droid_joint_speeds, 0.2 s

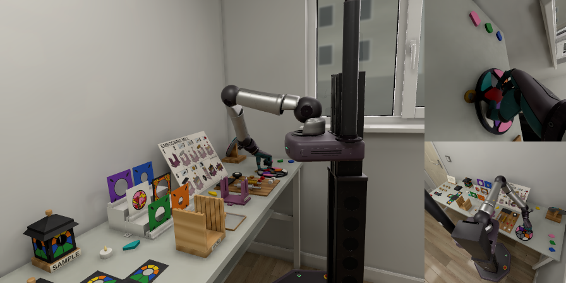R joints 13 77 -43 96 12 40 89, 239 -360 14, -20 18 -96, -78 -63 4, 20, tips 17 23 107, 17 69 108, 7 45 63, -10 43 56, -22 42 51. Torso joints 774. Base. Camera 258 1208 485, 18 -97 -18, -98 -17 -6

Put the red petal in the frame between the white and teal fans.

[0.01, -0.04, 0.02, 0.04, 0.04, -0.12, 0.00, 0.96, 0.000, 0.000, 0.000, 0.000, 0.000, 0.000, 0.000, 0.000, 0.000, 0.000, 0.000, 0.000, 0.000, 0.000, 0.000, 0.000, 0.000, 0.000, 0.00]
